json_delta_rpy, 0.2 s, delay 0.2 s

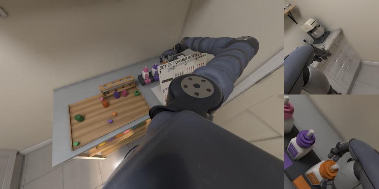R 333 -718 128, 0 0 -100, 99 -12 0, 51, tips 15 14 124, 24 80 125, 6 80 125, -10 40 65, -21 39 59. L 429 419 316, 32 11 -94, -88 -32 -34, 96, tips 15 12 123, 21 -106 124, 4 -106 125, -13 -107 122, -28 -104 102. Base. Head -54 55. Camera 93 -59 632, 34 -46 -82, -81 -59 0

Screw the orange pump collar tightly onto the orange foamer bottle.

{"right": {"grip": 0.42, "thumb": {"thumb_x": -0.1, "thumb_y": 7.6, "thumb_z": 0.0}, "index": {"index_x": 0.0, "index_y": -8.3, "index_z": 0.0}, "middle": {"middle_x": 0.0, "middle_y": -7.6, "middle_z": 0.0}}}
